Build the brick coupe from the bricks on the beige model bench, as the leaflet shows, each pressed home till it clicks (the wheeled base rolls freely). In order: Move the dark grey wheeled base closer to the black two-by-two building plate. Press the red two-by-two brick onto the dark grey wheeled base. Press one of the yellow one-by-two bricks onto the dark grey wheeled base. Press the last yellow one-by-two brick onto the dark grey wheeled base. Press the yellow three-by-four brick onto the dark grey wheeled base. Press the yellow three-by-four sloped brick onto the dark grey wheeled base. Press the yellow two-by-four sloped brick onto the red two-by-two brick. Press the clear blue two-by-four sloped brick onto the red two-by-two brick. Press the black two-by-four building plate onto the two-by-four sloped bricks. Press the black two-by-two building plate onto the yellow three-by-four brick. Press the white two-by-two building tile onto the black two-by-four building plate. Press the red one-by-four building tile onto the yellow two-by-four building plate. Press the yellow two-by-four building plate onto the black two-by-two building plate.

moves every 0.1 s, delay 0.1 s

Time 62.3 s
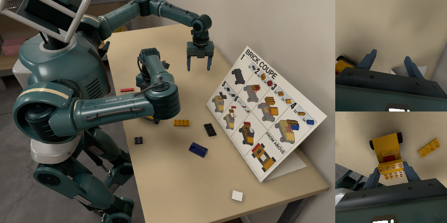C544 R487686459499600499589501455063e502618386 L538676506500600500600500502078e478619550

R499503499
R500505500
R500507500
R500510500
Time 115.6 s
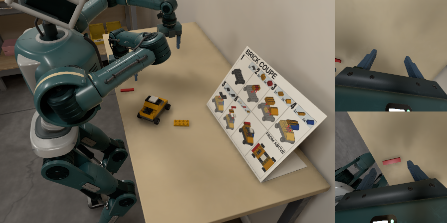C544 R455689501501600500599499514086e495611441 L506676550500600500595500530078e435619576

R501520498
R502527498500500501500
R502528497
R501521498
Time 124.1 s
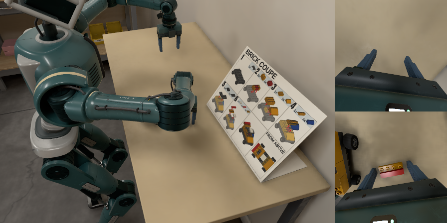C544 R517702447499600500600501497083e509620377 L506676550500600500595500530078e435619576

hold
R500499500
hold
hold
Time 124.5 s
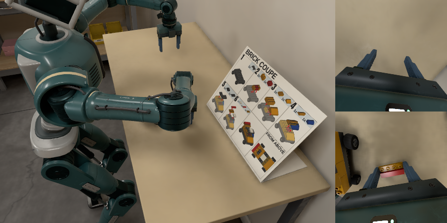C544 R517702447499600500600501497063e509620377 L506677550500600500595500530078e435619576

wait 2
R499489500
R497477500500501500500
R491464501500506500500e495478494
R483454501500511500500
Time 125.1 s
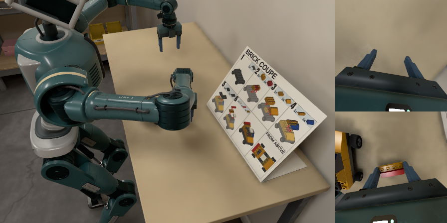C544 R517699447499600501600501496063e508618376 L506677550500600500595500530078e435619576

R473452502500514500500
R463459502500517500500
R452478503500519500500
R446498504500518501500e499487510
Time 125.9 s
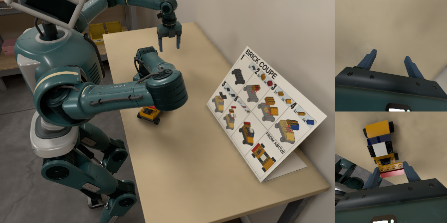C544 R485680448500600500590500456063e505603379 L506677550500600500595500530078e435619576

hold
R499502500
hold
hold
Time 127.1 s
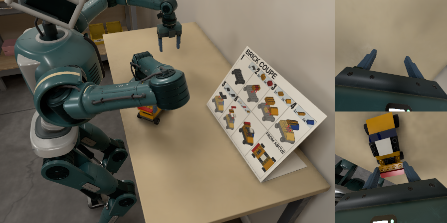C544 R482684448500600500589500455063e506605381 L506676550500600500595500530078e435619576

R498505499
R498504498
R498504498
R500503499
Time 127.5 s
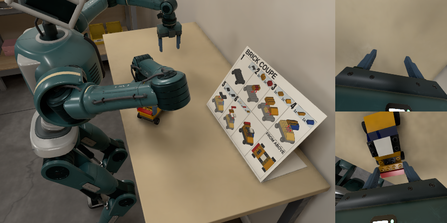C544 R482686448499600499589501455063e507606382 L506677550500600500595500530078e435619576

R500503500
hold
hold
hold
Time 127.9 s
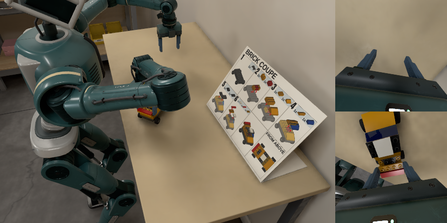C544 R482687448499600499589501455063e507607382 L506677550500600500595500530078e435619576

hold
hold
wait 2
R500502499
R500503499
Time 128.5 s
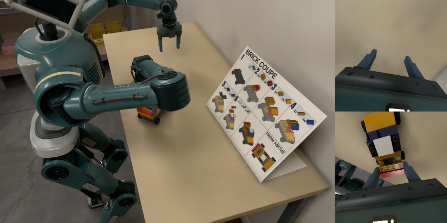C544 R482687448499600499589501455063e507607382 L506677550500600500595500530078e435619576

hold
R500503500
hold
hold
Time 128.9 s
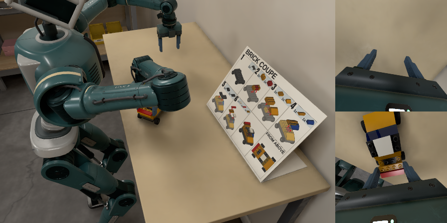C544 R482687448499600499589501455063e507607382 L506676550500600500595500530078e435619576

hold
R500500499500500500515
R500499499
hold
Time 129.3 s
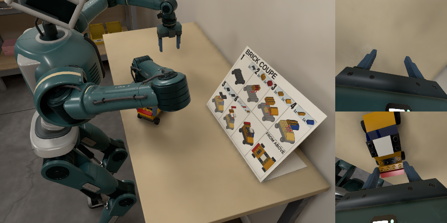C544 R482687448499600499589501455070e507607382 L506677550500600500595500530078e435619576

hold
hold
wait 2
R502491499
R505483496
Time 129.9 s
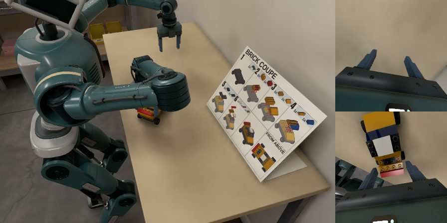C544 R482687448499600499589501455078e507607382 L506676550500600500595500530078e435619576

R518482487500506500500e491492476
R532485477500513500500e487495464
R541490470501519500500e484501459
R543494468500523500500
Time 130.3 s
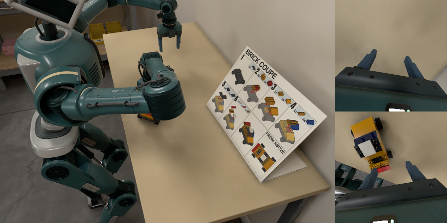C544 R492679441499600500583501444078e503604371 L506676550500600500595500530078e435619576

R545496467500527500500
R546496467500529499500
R545497467500528499500
R545497468499527499500
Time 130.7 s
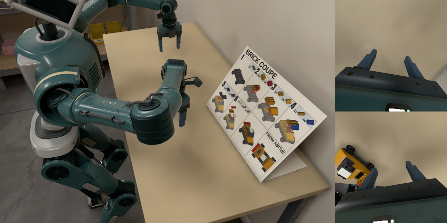C544 R512678427499600501553501415078e497607356 L506677550500600500595500530078e435619576

R542498470499523499500
R538498472500519500500e494501492
R529498479500513500500
R519498487500507499500
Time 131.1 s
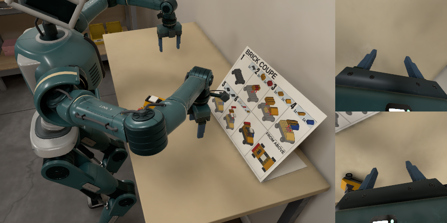C544 R528677416499600501525501403078e493609350 L506677550500600500595500530078e435619576

R509499494
hold
hold
hold
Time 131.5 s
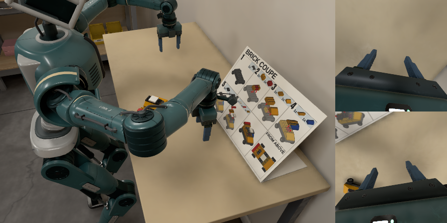C544 R534676412500600501519501402078e493609350 L506676550500600500595500530078e435619576

hold
hold
hold
hold
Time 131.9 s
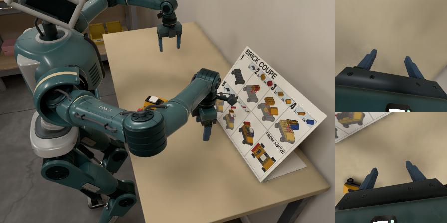C544 R533676412500600501519501402078e493609350 L506676550500600500595500530078e435619576

hold
hold
hold
hold
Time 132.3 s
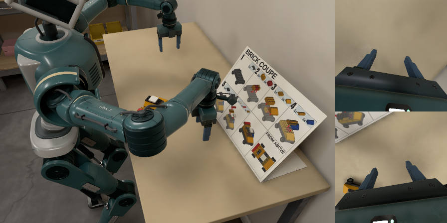C544 R533676412500600501519501402078e493609350 L506677550500600500595500530078e435619576

done
